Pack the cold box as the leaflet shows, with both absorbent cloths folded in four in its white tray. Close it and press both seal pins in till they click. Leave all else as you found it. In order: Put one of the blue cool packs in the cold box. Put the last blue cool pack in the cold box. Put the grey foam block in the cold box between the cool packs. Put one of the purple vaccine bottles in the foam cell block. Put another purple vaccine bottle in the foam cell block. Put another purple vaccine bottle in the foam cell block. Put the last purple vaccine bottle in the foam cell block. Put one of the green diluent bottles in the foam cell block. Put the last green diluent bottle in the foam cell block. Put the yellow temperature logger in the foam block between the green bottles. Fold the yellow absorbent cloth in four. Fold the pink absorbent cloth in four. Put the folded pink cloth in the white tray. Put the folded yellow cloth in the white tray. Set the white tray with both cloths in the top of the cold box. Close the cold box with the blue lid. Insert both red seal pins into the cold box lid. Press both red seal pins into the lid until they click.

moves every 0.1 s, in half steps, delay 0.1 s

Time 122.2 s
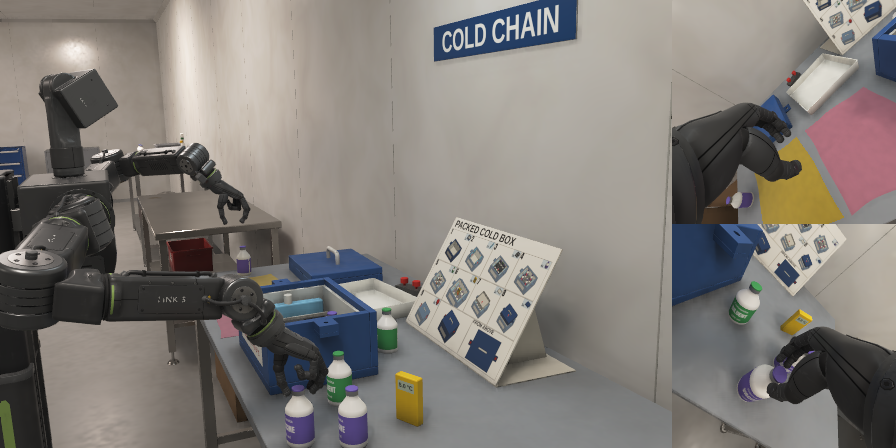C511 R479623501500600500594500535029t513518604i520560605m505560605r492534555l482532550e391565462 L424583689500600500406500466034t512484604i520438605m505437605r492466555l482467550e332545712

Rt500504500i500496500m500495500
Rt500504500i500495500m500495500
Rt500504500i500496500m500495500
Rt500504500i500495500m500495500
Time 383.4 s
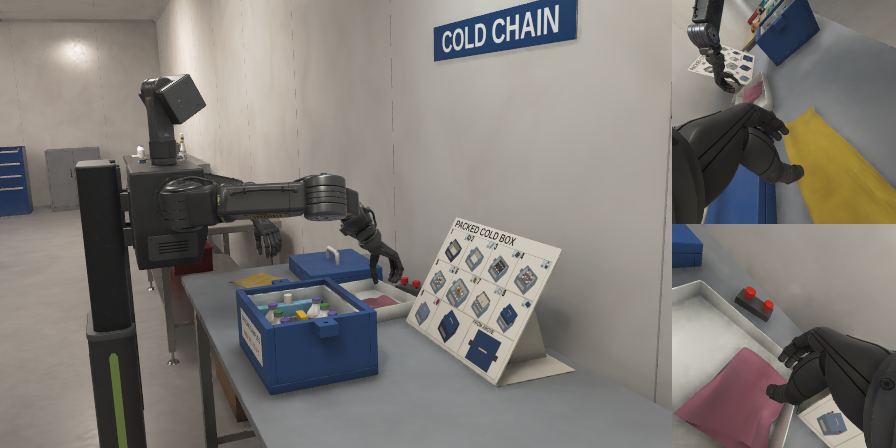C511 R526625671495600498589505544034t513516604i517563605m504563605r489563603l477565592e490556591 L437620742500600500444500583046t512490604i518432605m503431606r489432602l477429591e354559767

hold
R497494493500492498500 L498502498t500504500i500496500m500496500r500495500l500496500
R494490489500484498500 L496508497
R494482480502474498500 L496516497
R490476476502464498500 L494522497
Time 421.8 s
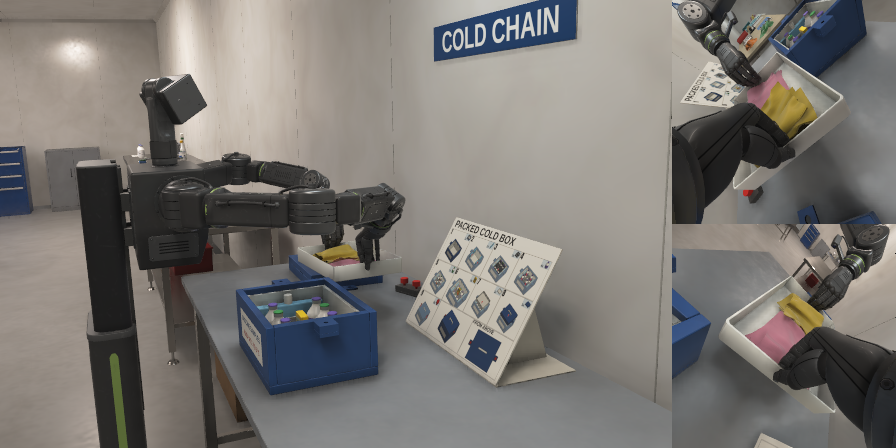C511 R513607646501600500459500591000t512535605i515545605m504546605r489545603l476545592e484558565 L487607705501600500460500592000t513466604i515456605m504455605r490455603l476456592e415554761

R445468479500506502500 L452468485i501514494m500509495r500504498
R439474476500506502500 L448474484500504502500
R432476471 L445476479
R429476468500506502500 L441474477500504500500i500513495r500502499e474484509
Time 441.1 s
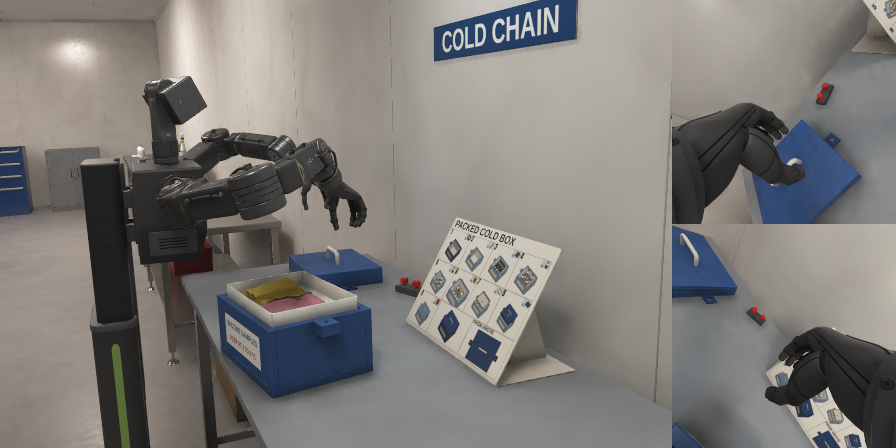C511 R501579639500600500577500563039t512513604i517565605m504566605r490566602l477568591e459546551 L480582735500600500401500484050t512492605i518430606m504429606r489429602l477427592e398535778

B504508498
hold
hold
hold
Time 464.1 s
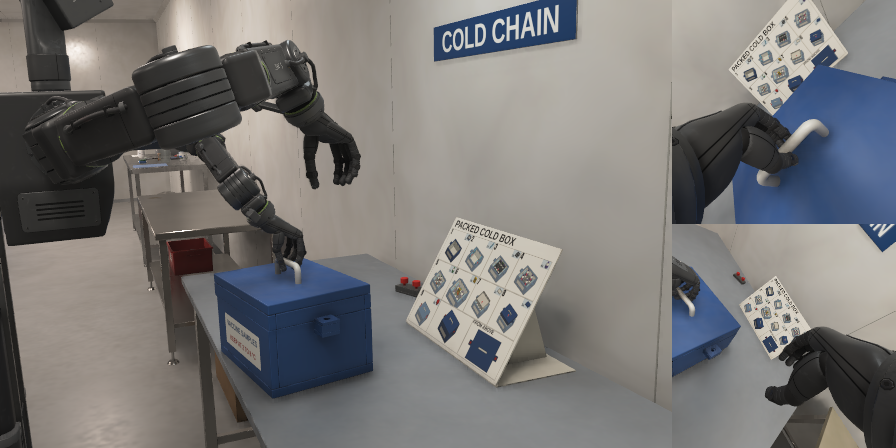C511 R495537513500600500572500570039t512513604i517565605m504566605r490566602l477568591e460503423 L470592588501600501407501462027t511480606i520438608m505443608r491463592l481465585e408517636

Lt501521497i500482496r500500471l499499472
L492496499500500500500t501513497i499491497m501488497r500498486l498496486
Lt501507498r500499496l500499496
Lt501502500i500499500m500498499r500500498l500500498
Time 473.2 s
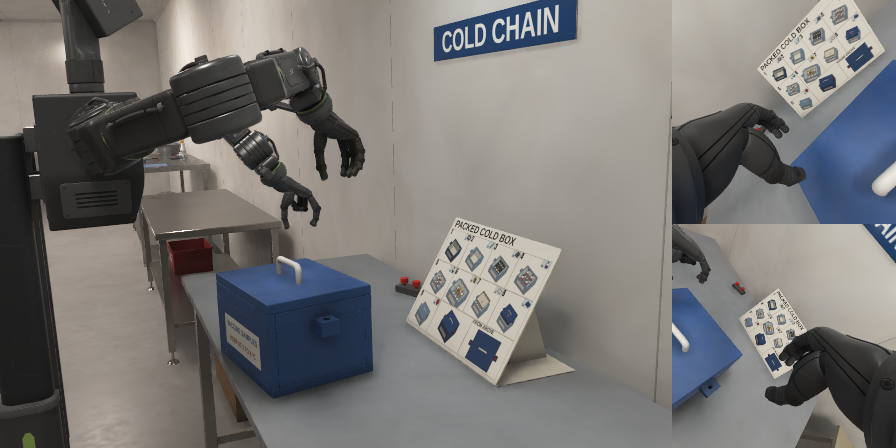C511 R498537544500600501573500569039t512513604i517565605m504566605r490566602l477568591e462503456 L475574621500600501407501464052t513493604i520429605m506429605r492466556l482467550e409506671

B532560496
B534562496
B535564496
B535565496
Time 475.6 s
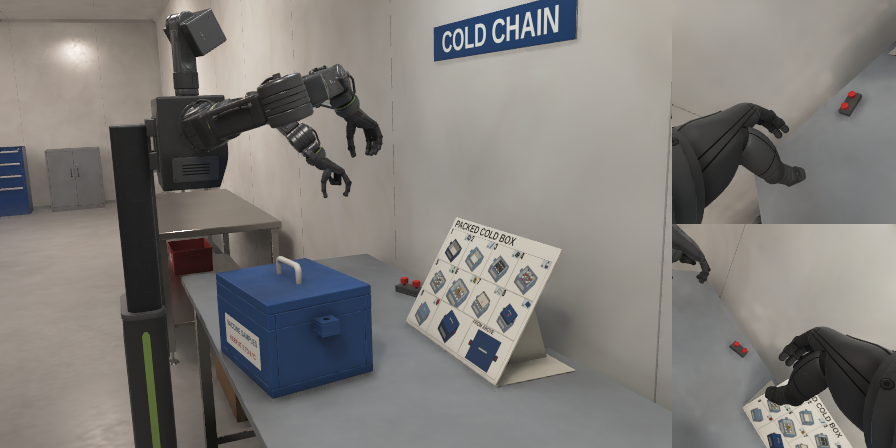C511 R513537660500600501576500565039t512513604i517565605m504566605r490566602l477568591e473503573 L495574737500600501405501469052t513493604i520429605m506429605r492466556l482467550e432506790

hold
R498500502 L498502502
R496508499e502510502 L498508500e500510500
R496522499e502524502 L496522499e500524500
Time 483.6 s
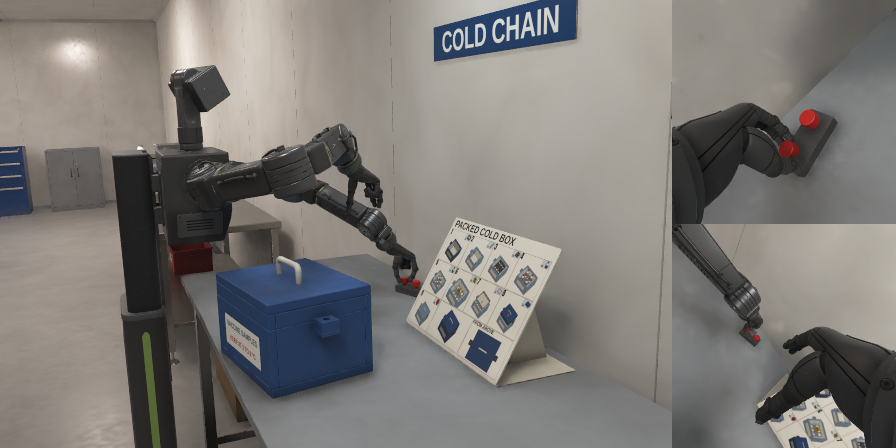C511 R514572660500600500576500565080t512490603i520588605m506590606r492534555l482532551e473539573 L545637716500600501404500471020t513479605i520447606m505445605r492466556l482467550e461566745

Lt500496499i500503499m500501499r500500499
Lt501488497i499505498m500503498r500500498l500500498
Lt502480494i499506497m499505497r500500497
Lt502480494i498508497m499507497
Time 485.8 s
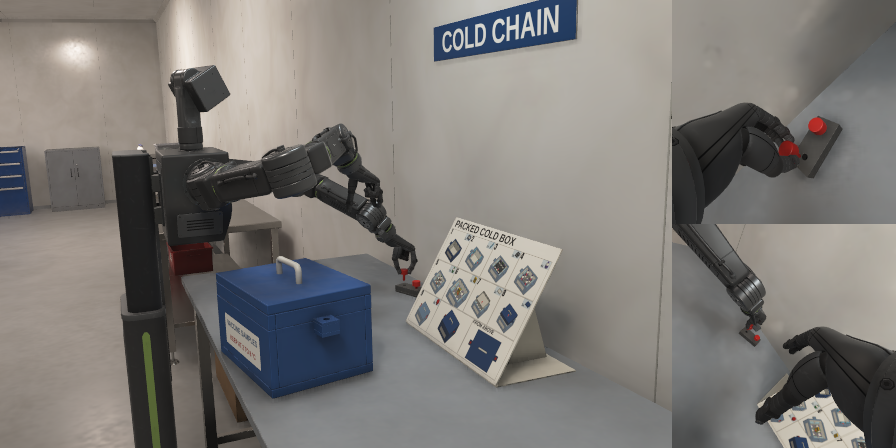C511 R514572660500600500576500565080t512490603i520588605m506590606r492534555l482532551e473539573 L545630716500600501404500471016t513477604i520449606m505447605r492466548l482466544e461562747

L496482501
hold
hold
L498496502
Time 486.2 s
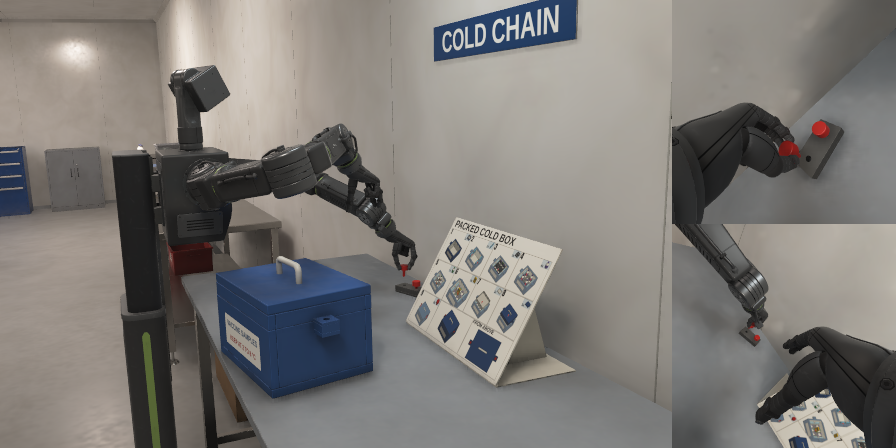C511 R514572660500600500576500565080t512490603i520588605m506590606r492534555l482532551e473539573 L545627716500600501404500471016t513477604i520449606m505447605r492466548l482466544e461560748

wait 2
R504508509t500507501i500497501m500497500 L486494510
R513520517500502500500t500512501i500492501m500492500 L474488520
R525536529500504500500t500515501i500488501m500488500 L455480536
R533550539500506500500t500512500m500489500 L442474548t501482495i498511496r499499499l500499499
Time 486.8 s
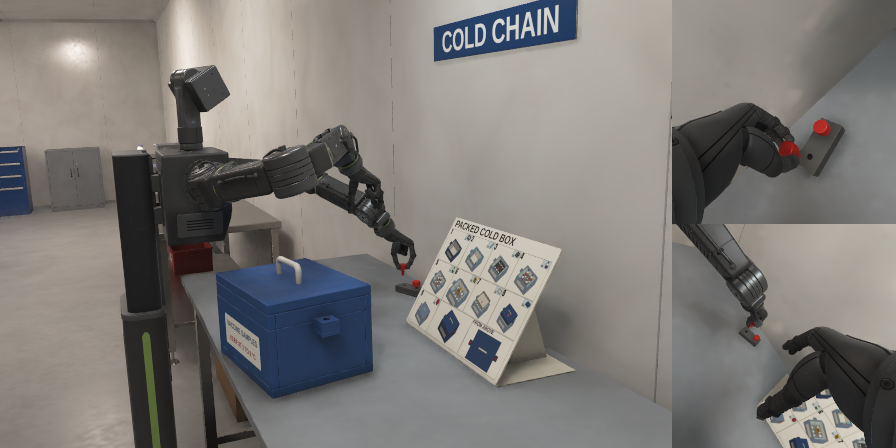C511 R515573661500600500576500565077t512496604i520585606m506587605r492534555l482532551e474539574 L544627717500600501404500471016t513477604i520449606m505447605r492466548l482466544e461559751

R541560544500508500500t500510500m500489500 L431470554
R542562547500508498500i500495499m500489500 L428468558
R544564547500508498500t500504500i500492499m500495500 L426468557
R544564547500506498500i500497500m500495500e543508555 L426468557
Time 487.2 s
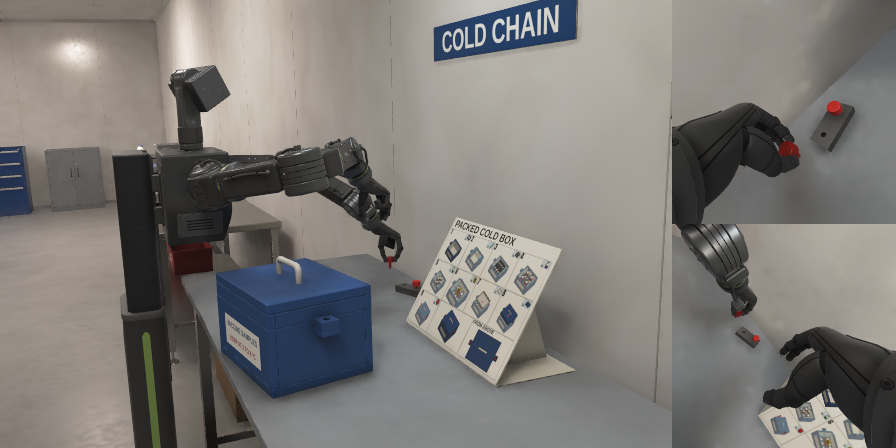C511 R521582667499600500579500562052t512509605i520575606m506572606r492534555l482532551e480540580 L534622725501600501404501471016t512477605i520449606m504447605r491465547l482465543e455554764

R544564547500508498500i500496500 L426468557
R544564547500508498500t500504500i500499500m500497499l500501499 L426468557
R543566551500508498500t501512499i500494500m500494499r500500498l500500498 L426474557500498502500e445474563
R544566557500508498500t500501500i501500500m500499500r499500500l500500499 L426478557
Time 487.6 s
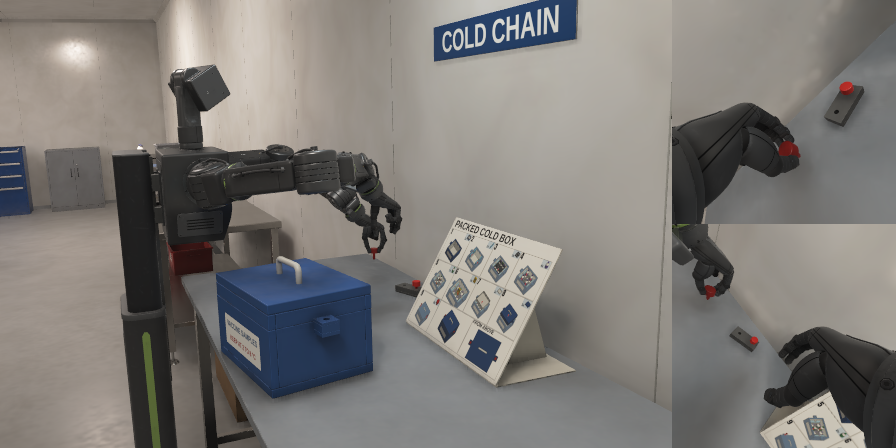C511 R529593675499600500581501558044t512511605i520569606m505568605r492534555l482532550e487541589 L522617734501600501404501471016t512477605i520449606m504447605r491465547l482465543e447550778

R545568561500508498500t500497500i500499500m500501500 L426484557
R545568563500510498500r500500501l500500501 L426484559500498502500
R547570564500510498500m500502500 L426486559500496502500
R545568565500510498500 L426488557
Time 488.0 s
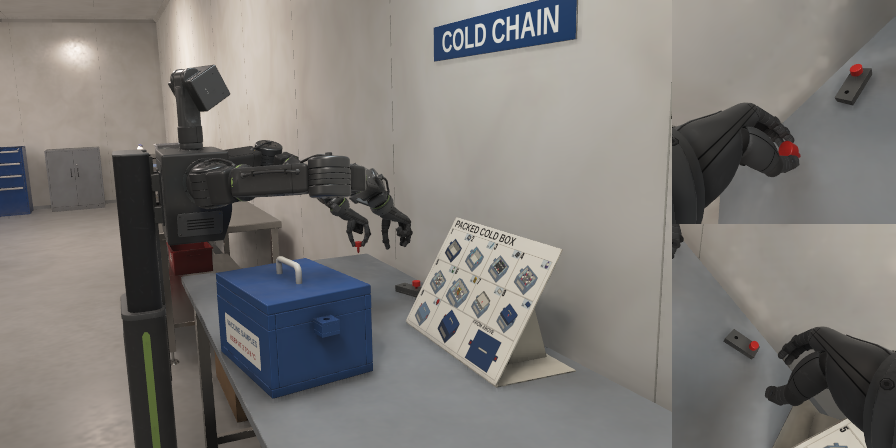C511 R537605685499600500584501555042t512513604i520567606m505567605r491534555l482532550e493546601 L510614744501600500405501470016t512477605i520449606m504447605r491465547l482465543e436546788

R545570563500510498500e526536588 L426488557e424490549
R545568563500510498500 L426488555500498502500e425490541
R544566559500508498500 L433488551
R539560554500508498500 L443490542500498502500
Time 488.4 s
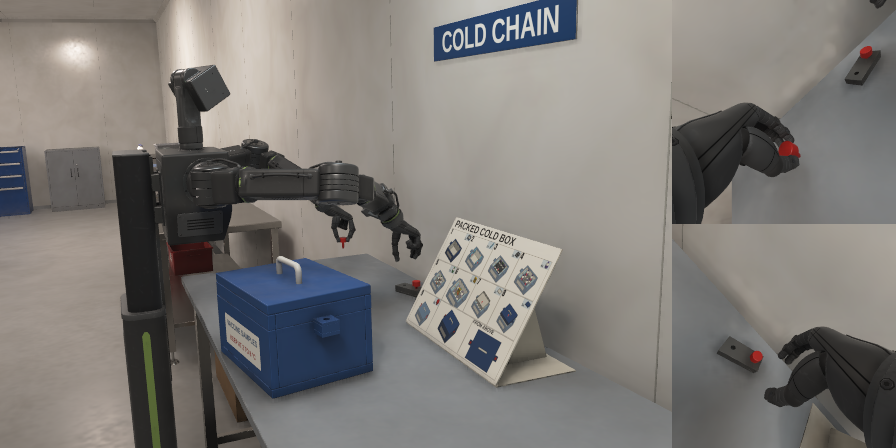C511 R545616696499600499587501550043t512511604i520567606m506568605r492534555l482533550e498552616 L498612753501600500405501469016t512477605i520449606m504447605r491465547l482465543e423545796

R532554545 L462492529
R524546535 L479496516
R518536524
R512526514
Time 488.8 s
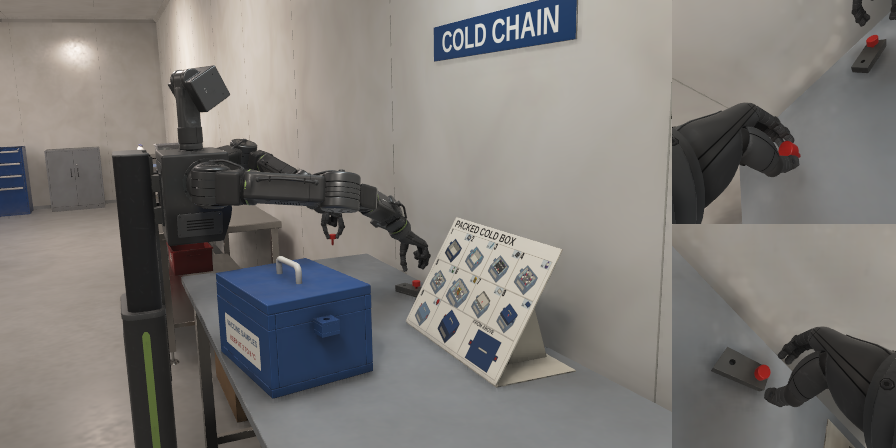C511 R551626704499600499588501547043t512511604i520567606m506568605r492534555l482533550e498559628 L491611759500600500405500468016t512477605i520449606m504447605r491465547l482465543e414545800

hold
R502506502 L496498497
hold
hold
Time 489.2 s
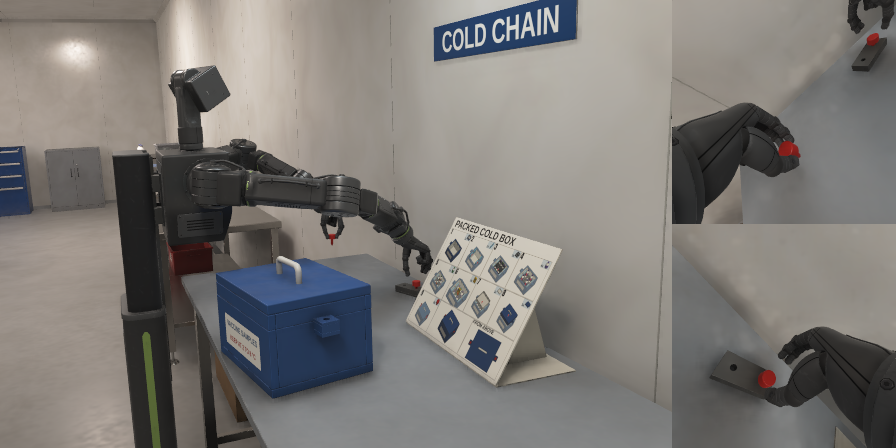C511 R552629706500600499588501547043t512511604i520567606m506568605r492534555l482533550e498561631 L491611759500600500405500468016t512477605i520449606m504447605r491465547l482465543e414545800

hold
hold
hold
L499500496
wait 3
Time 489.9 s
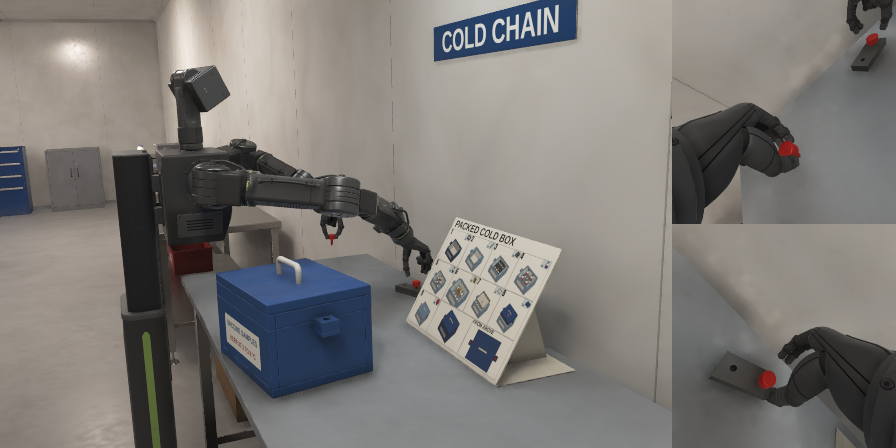C511 R552630706500600500588500547043t512511604i520567606m506568605r492534555l482533550e498561631 L491611759500600500405500468016t512477605i520449606m504447605r491465547l482465543e414545800

R498504498 L498498498
R498510498
R496518497
R497524495502500498500
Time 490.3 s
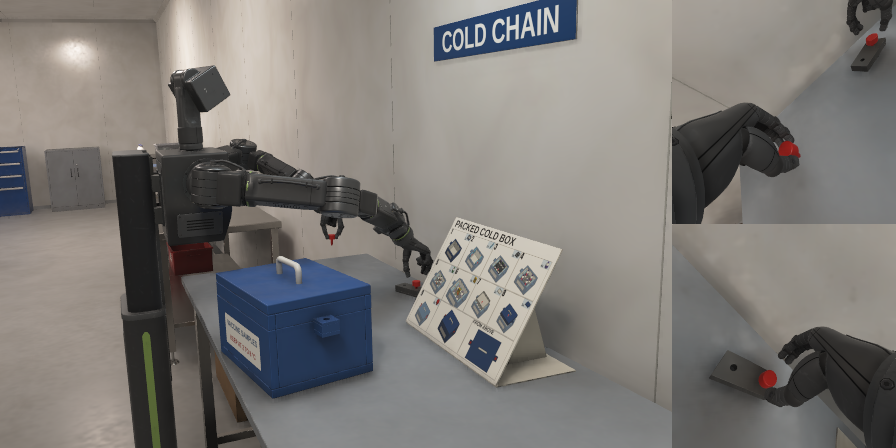C511 R553631706500600500588500547043t512511604i520567606m506568605r492534555l482533550e498562632 L491611759500600500405500468016t512477605i520449606m504447605r491465547l482465543e414545800

R497528495
R497528495
R498522498
R498518500e499506516
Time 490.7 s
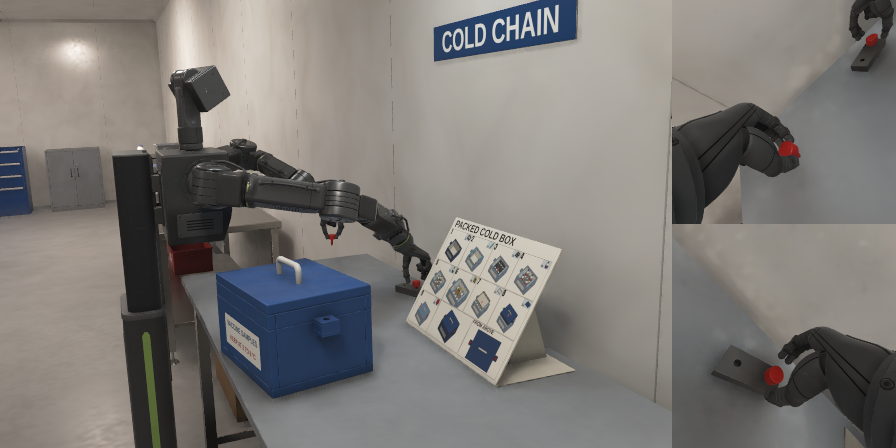C511 R552635706500600501588500547043t512511604i520567606m506568605r492534555l482533550e498564632 L491611759500600500405500468016t512477605i520449606m504447605r491465547l482465543e414545800

Re498502510
hold
hold
hold
hold
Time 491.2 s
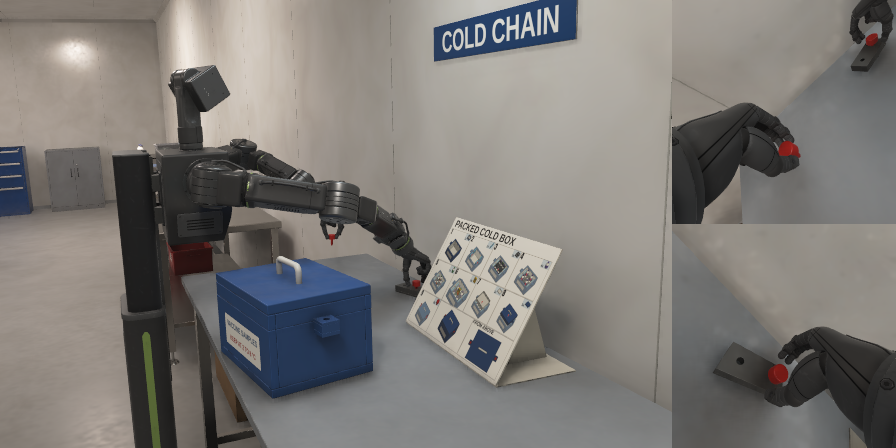C511 R552637706500600500588499547043t512511604i520567606m506568605r492534555l482533550e497565633 L491611759500600500405500468016t512477605i520449606m504447605r491465547l482465543e414545800

Rt500505500i500495500m500495500
hold
Rt500505500i500495500m500495500
Rt500504500i500494500m500495500
Rt500504500i500494500m500495500
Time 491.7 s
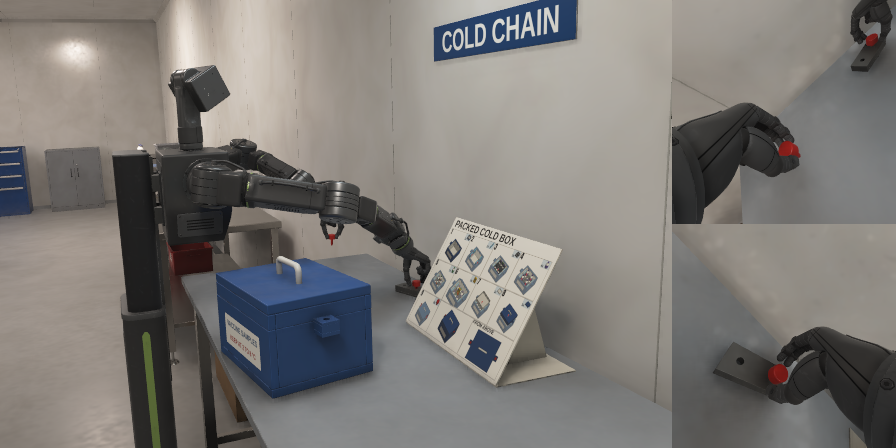C511 R552637706500600501588499547033t513516604i520562606m505563605r492534555l482533550e498565633 L491611759500600500405500468016t512477605i520449606m504447605r491465547l482465543e414545800

Rt500504500i500494500m500495500
Rt500504500i500494500m500495500
Rt500504500i500494500m500495500
Rt500505500i500494500m500495500
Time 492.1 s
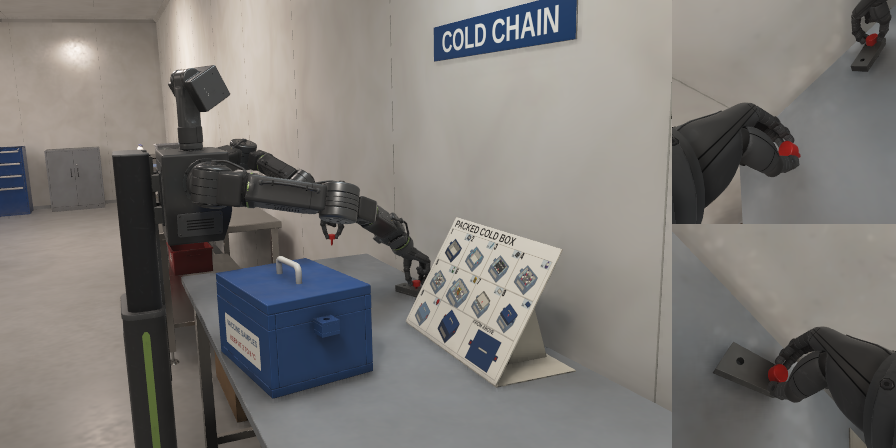C511 R552637706500600501588499547022t513520605i520555606m505556605r492534555l482533550e498565633 L491611759500600500405500468016t512477605i520449606m504447605r491465547l482465543e414545800

Rt500505500m500495500
Rt500500499i500499499m500497500
Rt501508498i499495498m500498499
Rt501515495i499492497m499495497r500500498l501500498 Lt503482494r500499500
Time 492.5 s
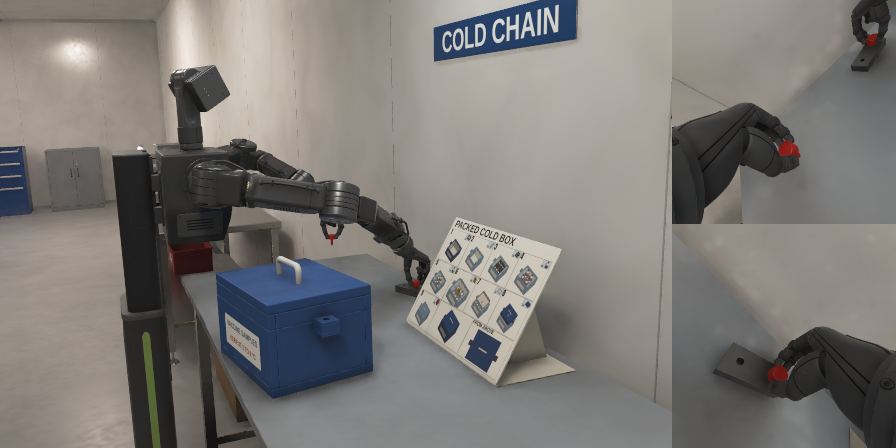C511 R552637706500600501588499547019t512520605i520552606m506553606r492534555l482533550e498565633 L491611759500600500405500468016t512477605i520449606m504447605r491465547l482465543e414545800

Rt502521494i499490497m499493496
Rt502519495r500500497
Rt502518495i498490497l501500498
Rm500492497r500500498
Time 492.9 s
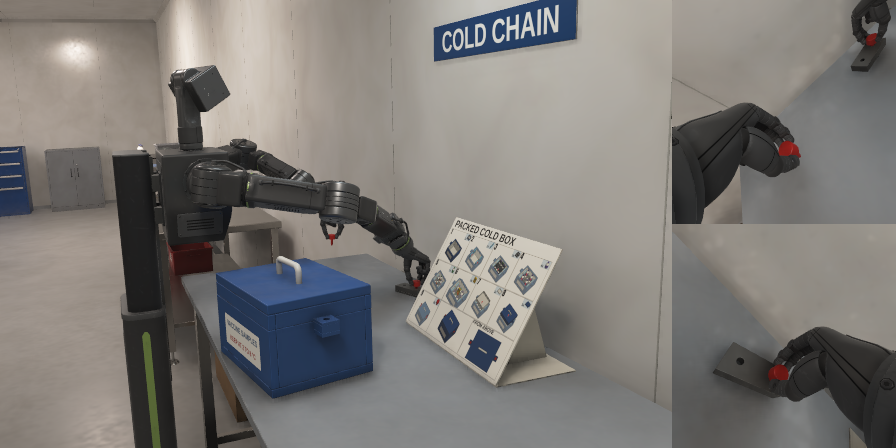C511 R552637706500600501588499547016t512523604i521552606m505553605r492534553l482533548e497565633 L491611759500600500405500468016t513477604i520449606m504447605r491464547l482465543e414545800

Rr500500498l501500498
hold
Rr500500498l500500498
hold
R498496498r500500498l500500498
R498492498
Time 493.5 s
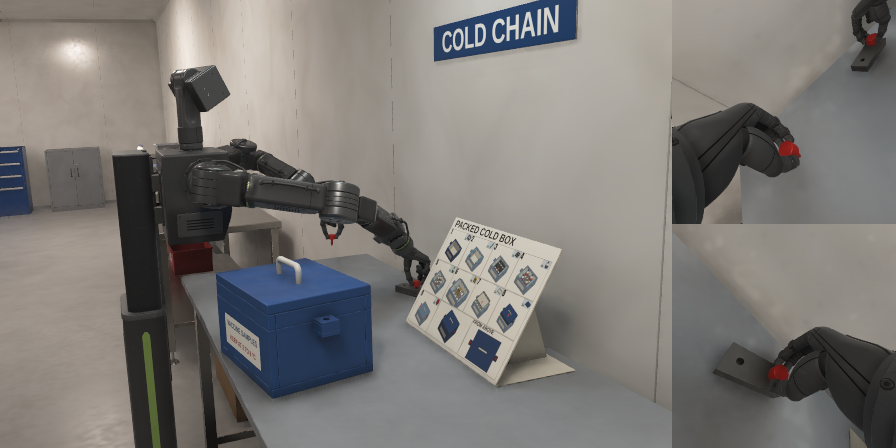C511 R552637706500600501588499547016t512523604i520552606m505553605r492533550l483533545e498565633 L491611759500600500405500468016t513477604i520449606m504447605r491464547l482465543e414545800

R498488498
R496484497
R496482497i498489496r500501499l500501499
R498480498
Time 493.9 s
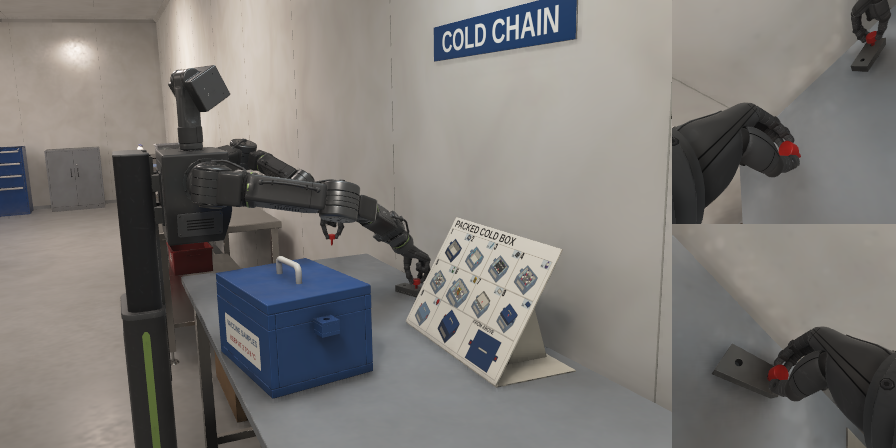C511 R552635706500600501588499547016t512523604i520552606m505553605r492533549l483533544e498564632 L491611759500600500405500468016t513477604i520449606m504447605r491464547l482465543e414545800

R498476498
R498474498
R498470498r499501499l500501500
R498470498
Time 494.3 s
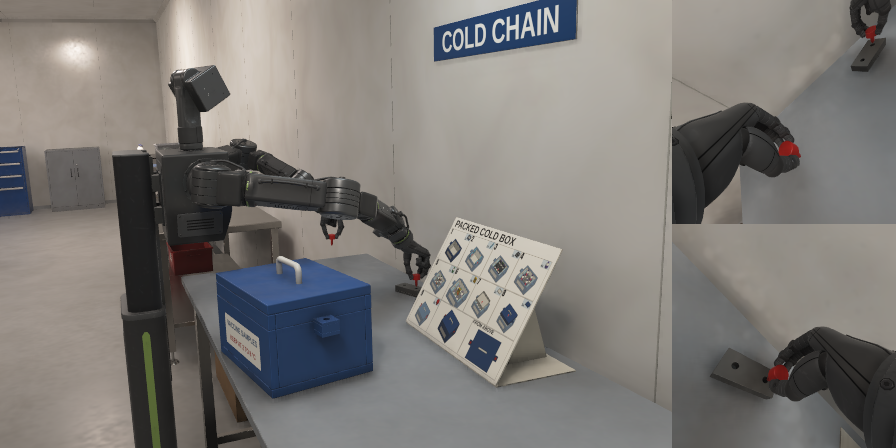C511 R552632706501600501588499547016t512523604i520552606m505553605r492534548l482534543e498562631 L491611759500600500405500468016t513477604i520449606m504447605r491464547l482465543e414545800

R498472498
R496478499 Lt501482495m501508497
R498486500
R498492500
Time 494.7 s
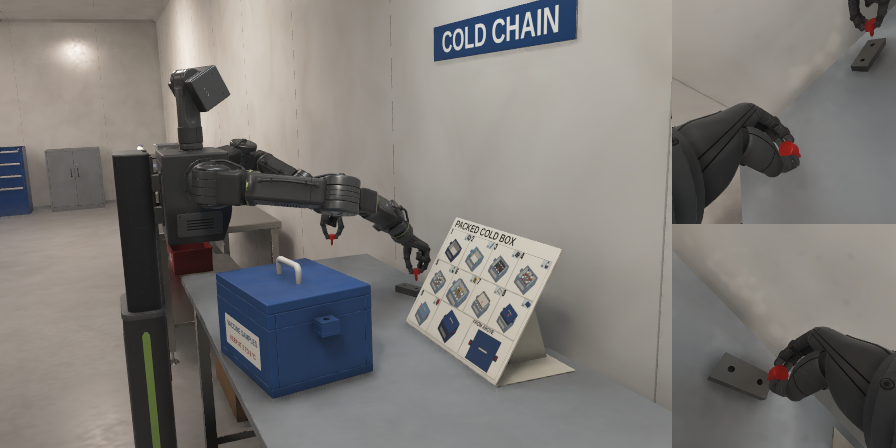C511 R552628706500600501588499547016t512523604i520552606m505553605r491535547l482534543e498560630 L491611759500600500405500468016t513477604i520449606m505447605r491464547l482465543e414545800

hold
hold
hold
R490492488
R480486478
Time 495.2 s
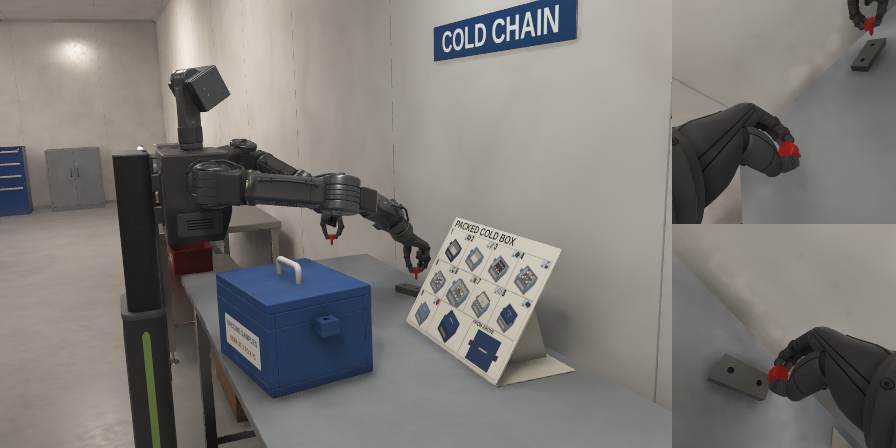C511 R552627706500600501588499547016t512523604i520552606m505553605r491535547l482534543e498560630 L491611759500600500405500468017t512478605i519450606m506447605r491464547l482465543e414545800

R469476462
R459468449e499470441
R452460442
R446460439
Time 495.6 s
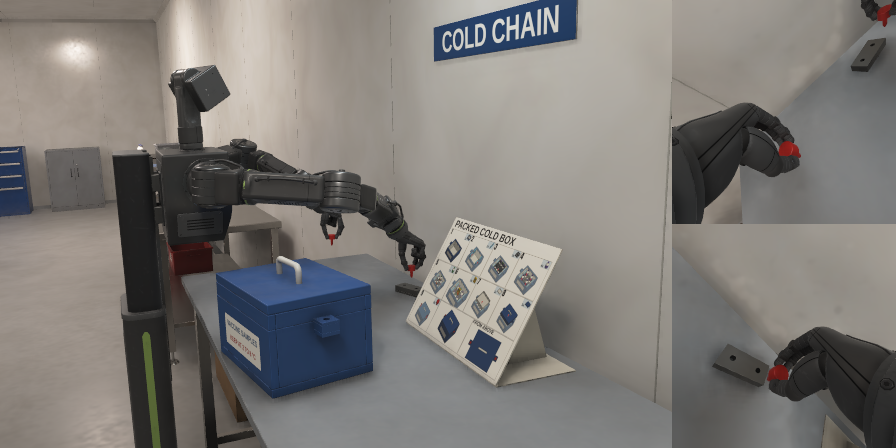C511 R548623700501600501588499547016t512523604i520552606m505553605r491535547l482534543e498557623 L491611759500600500405500468017t512478605i519450606m506447605r491464547l482465543e414545800

R447460437
R447462437500502502500 Lt503481494
R447466437500504502500
R443472434500508502500
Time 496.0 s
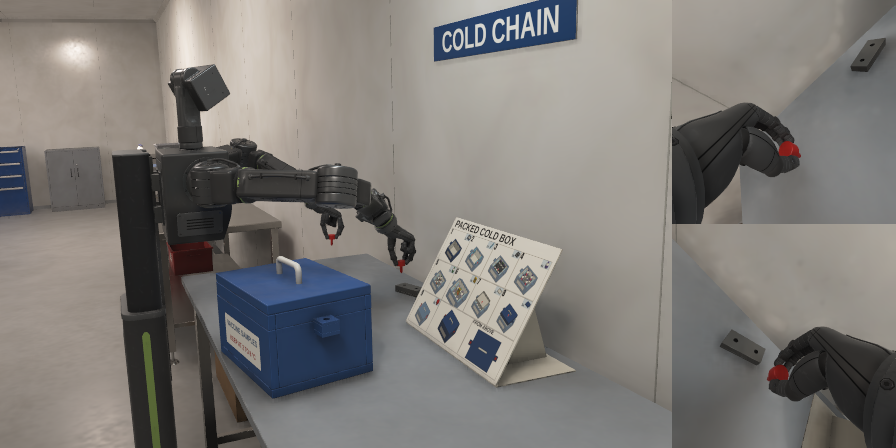C511 R539617690501600501589499546016t512523604i520552606m505553605r491535547l482534543e496553610 L491611759500600500405500468017t512478605i520450606m506447605r491464547l482465543e414545800

R442476432498512502500
R442480432498514502500e473486436
R441482434498516502500e474486444
R445484435498516502500
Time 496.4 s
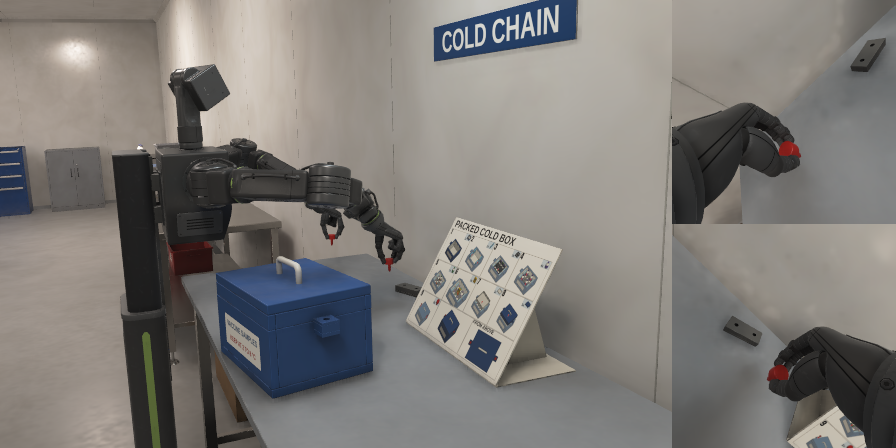C511 R529613678501600501592499539016t512523604i520552606m505553605r491535547l482534543e491550596 L491611759500600500405500468016t513478605i520450606m506447605r491464547l482465543e414545800

R452486444500514502500
R463490456500510502500
R477494473
hold
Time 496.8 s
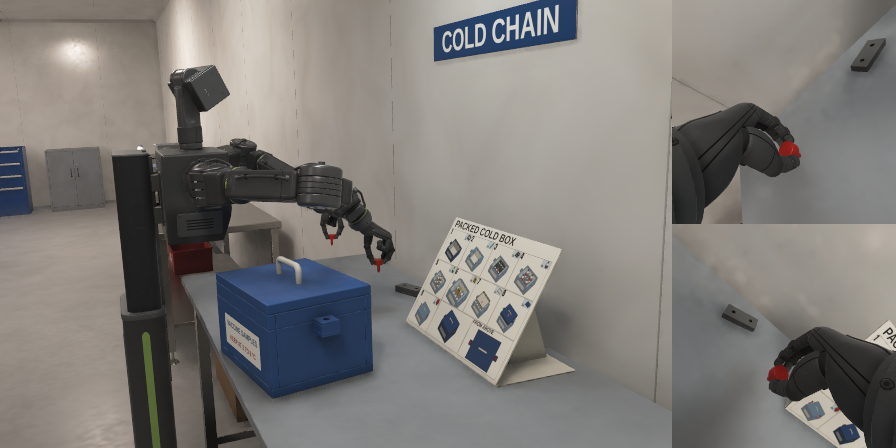C511 R522611670501600501594499533016t512523604i520552606m505553605r491535547l482534543e487549588 L491611759500600500405500468016t513478605i520450606m506447605r491464547l482465543e414545800

hold
hold
hold
R496494499 L498496498
R496484499e501484504 L498486498e502486500
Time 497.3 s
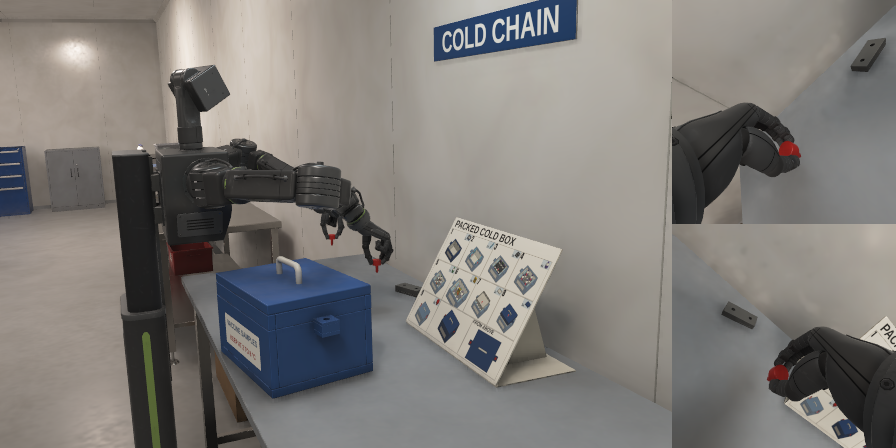C511 R522611669500600500594500533016t512523604i520552606m505553605r491535547l482534543e487549588 L491611759500600500405500468016t513478605i520450606m506447605r491464547l482465543e414545800

R498470500e503468505 L498470500e502470498
R498454500e502456502 L498452500e502456500
R498440500e502446502 L498438500e500446500
R498432498e500442502 L498432500e500442500
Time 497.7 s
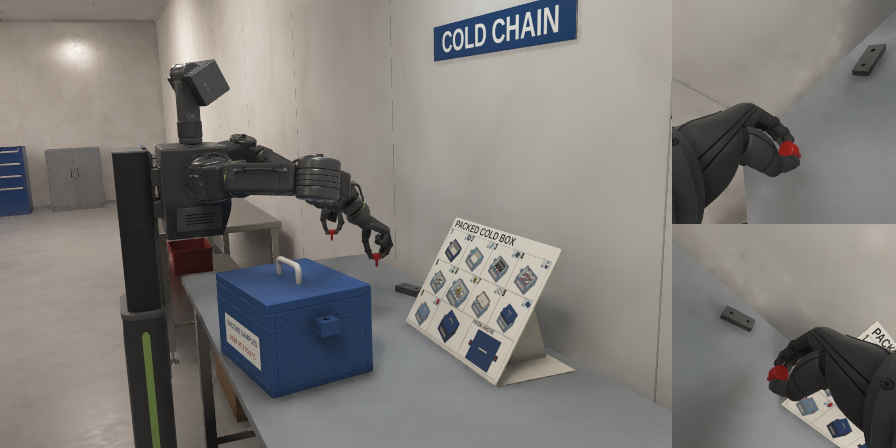C511 R522605670500600500594500533016t512523604i520552606m505553605r491535547l482534543e487545588 L491606759500600500405500468016t513478605i520450606m506447605r491464547l482465543e414541800

R498436498e502442502 L498436500e500442500
R498438498e502442502 L498440500e502442498
R498444500e501444504 L498442498e502444500
R498444500e501444504 L498442498e502444500
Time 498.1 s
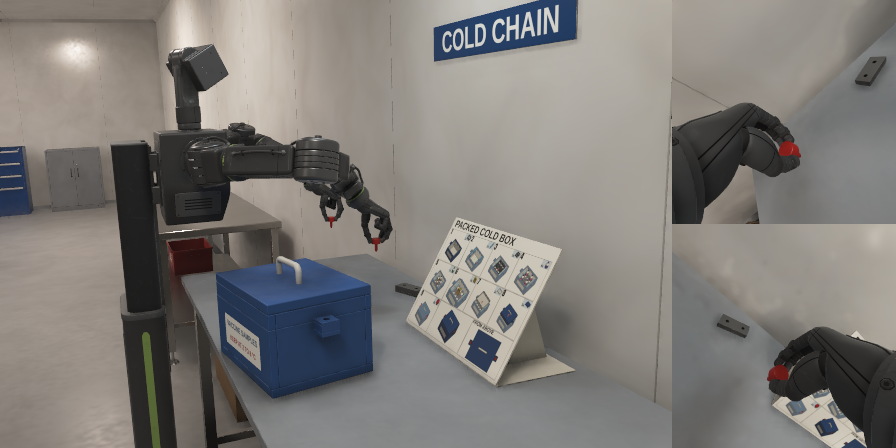C511 R522595669500600500594500533016t512523604i520552606m505553605r491535547l482534543e487535588 L491595759500600500405500468016t513478605i520450606m506447605r491464547l482465543e414531800

R498444500e503444505 L498444498e502444498
R498448500e502450502 L496448499e502448498
R498450500e502452502 L496450499e502450498
R498452500e502454502 L498452500e502452500
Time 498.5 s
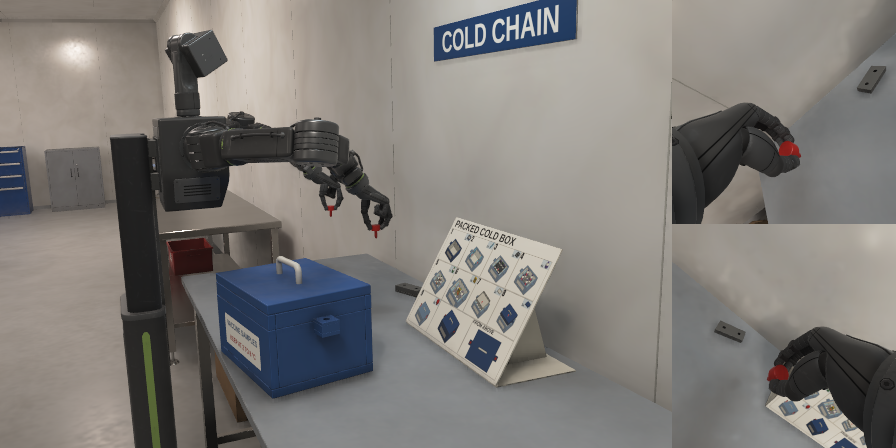C511 R522586670500600500594500533016t512523604i520552606m505553605r491535547l482534543e487526588 L491586759500600500405500468016t513478605i520450606m506447605r491464547l482465543e414522800

R498458500e503452505 L498458500e504452499
R498470500e503464505 L498472500e507466497
hold
hold
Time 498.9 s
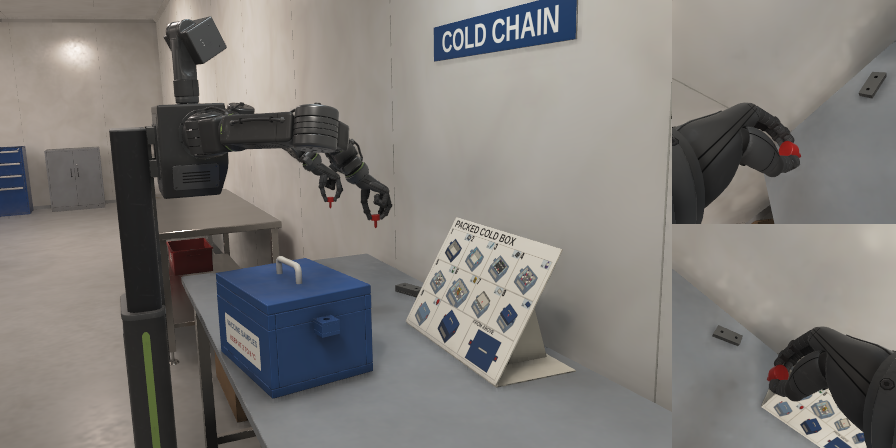C511 R522580670500600500594500533016t512523604i520552606m505553605r491535547l482534543e487519588 L491580759500600500405500468016t513478605i520450606m506447605r491464547l482465543e414514800

hold
R496498499
B499498500
B496494501
B491488503
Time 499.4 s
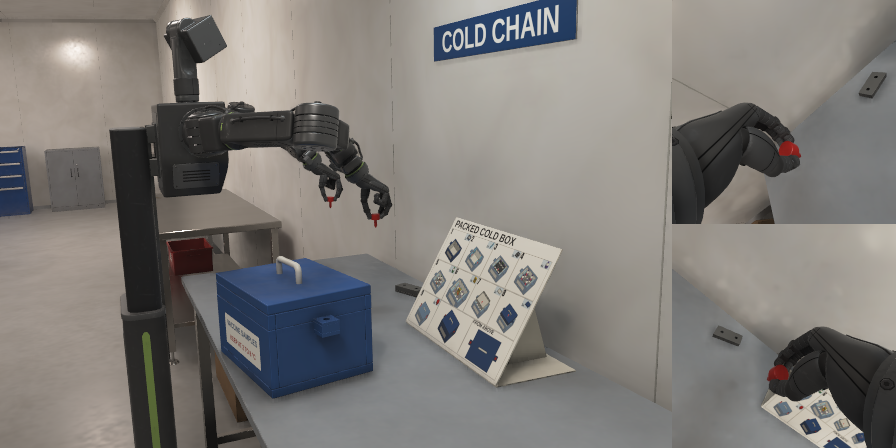C511 R522580670500600500594500533016t512523604i520552606m505553605r491535547l482534543e487518588 L491580759500600500405500468016t513478605i520450606m506447605r491464547l482465543e414514800

R497498493 B487481504
B483475505
B479470506
B475464508
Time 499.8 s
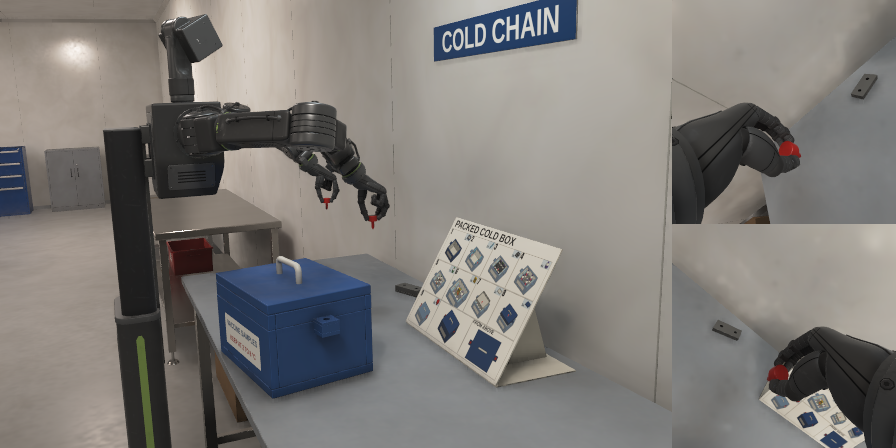C511 R519579663500600500594500534016t512523604i520552606m505553605r491535547l482534543e485518580 L487580751500600500406500467016t513478605i520450606m506447605r491464547l482465543e410514792

B472459509
B469455510
B466451510
B463448511
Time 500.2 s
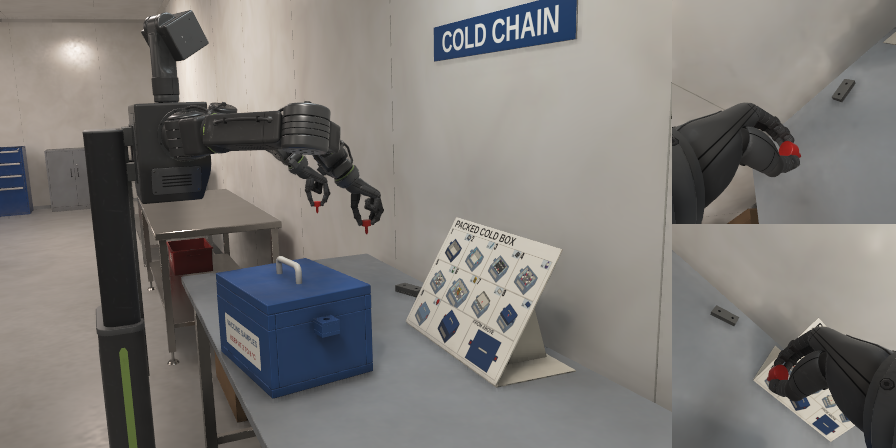C511 R513580643500600500593500537016t512523604i520552606m505553605r491535547l482534543e481518557 L479580731500600500407500464016t513478605i520450606m506447605r491464547l482465543e399514766

B461445511
B460442512
B460441512
B459440513
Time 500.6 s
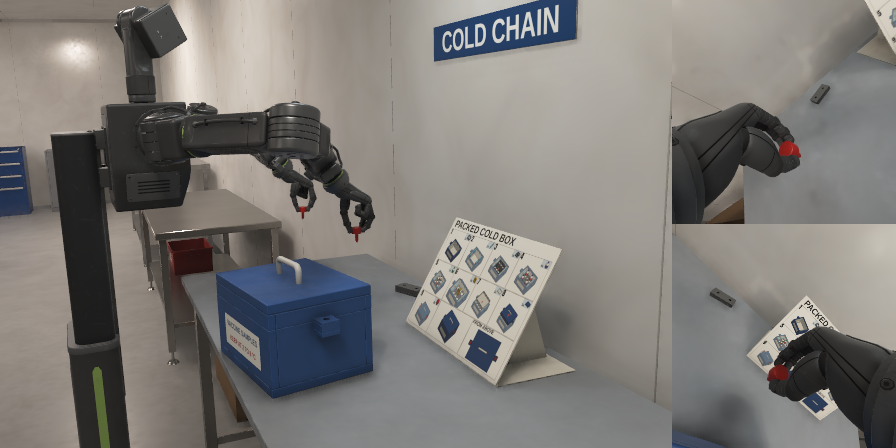C511 R507579622500600500592500540016t512523604i520552606m505553605r491535547l482534543e478518538 L470580709500600500408500461016t513478605i520450606m506447605r491464547l482465543e391514745

B459440513
B459441512
B460442512
B461444512
